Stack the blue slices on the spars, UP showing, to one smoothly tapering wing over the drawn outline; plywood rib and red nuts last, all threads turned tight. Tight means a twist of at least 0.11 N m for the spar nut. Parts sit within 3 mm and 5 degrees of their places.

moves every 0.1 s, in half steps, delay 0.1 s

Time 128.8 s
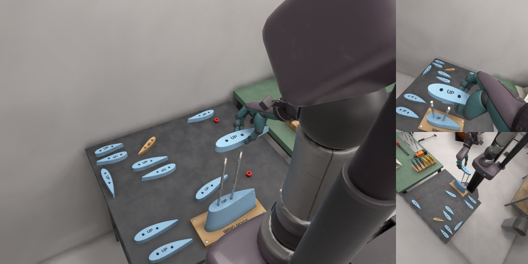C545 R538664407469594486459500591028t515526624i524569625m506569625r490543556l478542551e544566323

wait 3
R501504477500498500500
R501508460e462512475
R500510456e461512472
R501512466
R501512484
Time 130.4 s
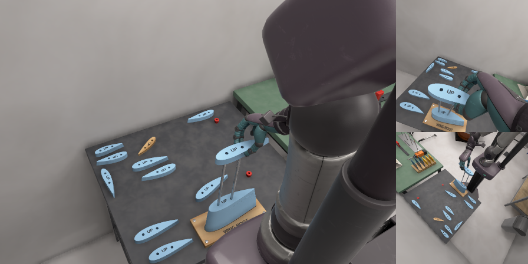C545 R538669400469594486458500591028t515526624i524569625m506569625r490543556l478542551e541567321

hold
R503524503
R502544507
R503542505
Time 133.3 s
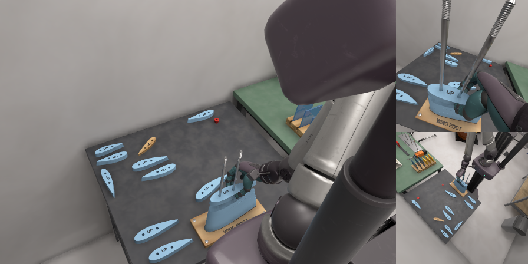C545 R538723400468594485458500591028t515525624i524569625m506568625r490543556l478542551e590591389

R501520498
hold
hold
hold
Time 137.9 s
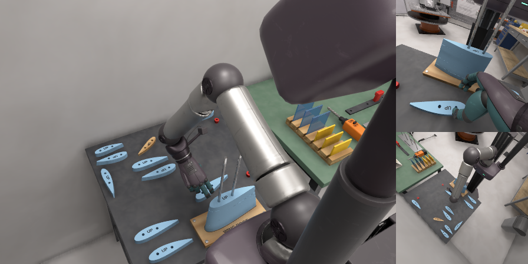C545 R516747423530594518551500414050t515514624i524579625m506579625r490541566l479539559e517625408

R492542506500472500500
R494528504
R499514502
hold
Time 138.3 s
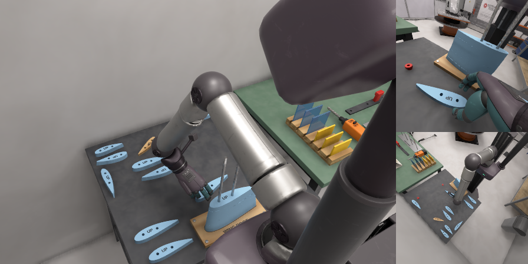C545 R514754424527594522565500424050t515514624i524579625m506579625r490541566l479539559e513629407

hold
hold
R503520499500498500500t500503500i500499500m501499500r500500499
R501540496t501511499i499495500m500496499r500500498l500500499
R501542496t500504500i500498500m500498500r500500499l501500500
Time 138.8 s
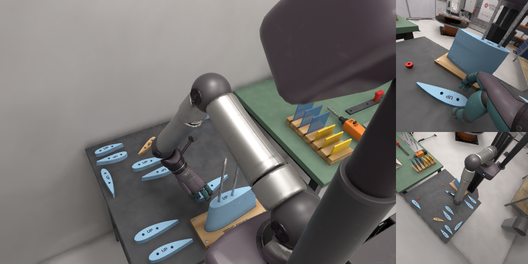C545 R514755424526594522565500424048t515516624i524579625m506579625r490541566l479539559e513632407

R501528496t501512498i499494499m500494499r500500498l500500498
R503510499501500503500t500496501i500501500m500500501r500500501l500500501
Ri500501501
Ri500502501
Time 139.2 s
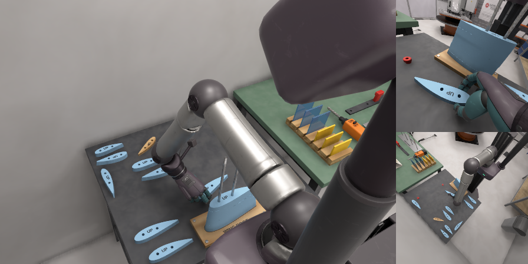C545 R514760423526594523565500424041t515520624i523576625m506576625r490540566l478539559e512635408

hold
hold
Rt500513500i500487500m500488500
hold
Rt500509500i500491500m500488500
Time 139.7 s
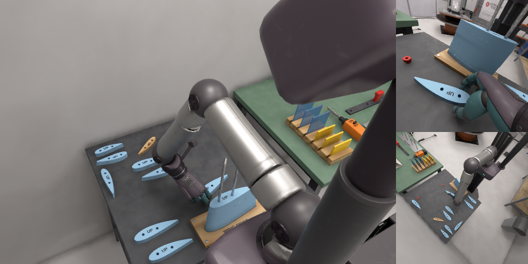C545 R514760423526594523565500424031t515523625i524569626m506569626r490541566l478539560e512634408

Rt500507498i500497499m500500499r500500499l501500499
Rt501517495i499494497m500497497r500500497l501500497
Rt502525491i499490496m500493495
R502488501t503523492i498488496m500491496r500500497l501500497
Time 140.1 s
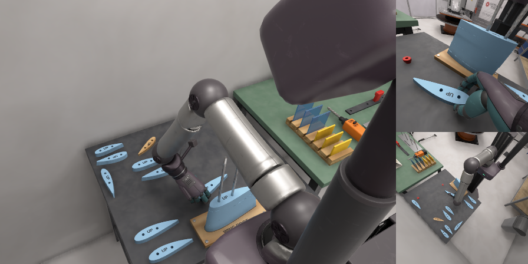C545 R514760423526594523565500424029t515525625i524570626m506570625r490541564l479539558e512635408

R503464499t503523493i498485496m499488496r500500497l501500497
R501438498
R502418494r500500497l500500498
R501398492m500490497r500500497l500500498e513414475
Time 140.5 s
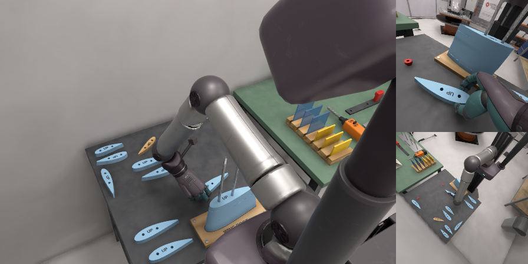C545 R514754423526594523565500424028t515526624i524569625m506568625r490540561l480539555e514627407

R500376487
R499358483i499487497r500501497l500501498
R499350477
R499348472499504497500
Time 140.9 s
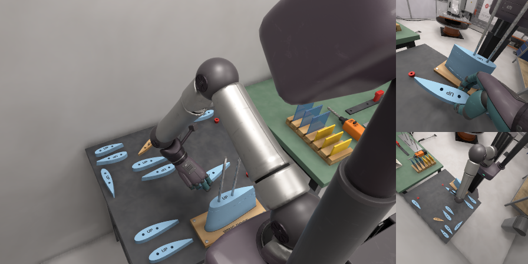C545 R513733421525594523565501424028t515526624i524569626m506568625r491541558l479540552e518609400

R498348470499508497500
R496350467499514497500r499501499l500501499
R497350465500522500500
R499352464500526500500
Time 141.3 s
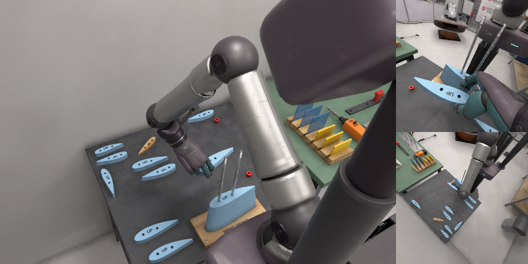C545 R513708416527594521562500421028t515526624i524569626m506568625r490542557l479541551e526592390

R501352460500530500500
R505354455498528499500
R509356448498524499500
R521364437498516499500
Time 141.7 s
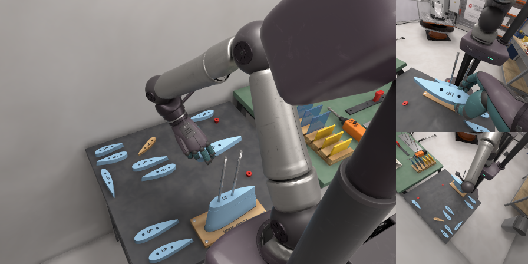C545 R513683409530594517549501413028t515526624i524569626m506568625r490542556l478541551e535579378

R535378421
R547408410
R552448408
R548484419
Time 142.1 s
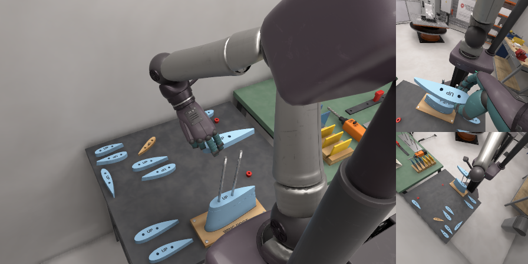C545 R518664396530594515544500410028t515526624i524569626m506568625r490542556l478541551e544569361

R538508437
R525514458
R514510477
hold
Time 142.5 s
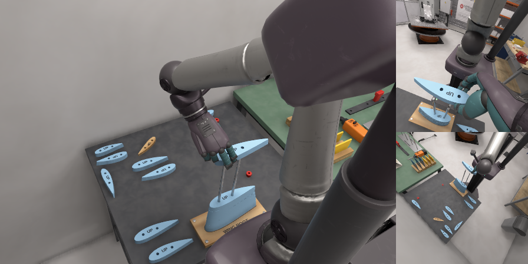C545 R524664386531594515544500410028t515526624i524569626m506568625r490542556l478541551e548567355

hold
hold
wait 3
R504502520
R504506539i498486496r500501499l500501500
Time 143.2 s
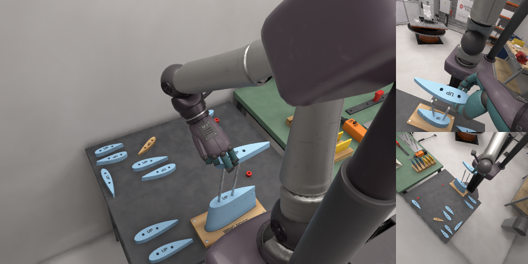C545 R524665386531594515544500410028t515526624i524569626m506568625r490542556l478541551e548567355

R502508543
R502510532
R503510516
R503510505
